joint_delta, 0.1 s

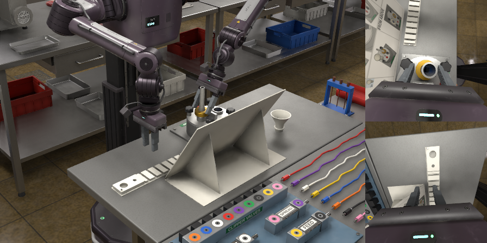R joints 111 54 -128 95 -67 10 38, 494 -332 154, 1 0 -100, -100 -1 -1, 34. L joints 99 36 -124 118 -32 0 -104, 381 5 127, 0 -50 -87, -100 0 0, 60. Torso joints 835. Base. Camera 1596 -1192 1013, -65 59 -49, 67 75 1

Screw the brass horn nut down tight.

R500499500499500500500500 L471511523561485325714500 B500500500
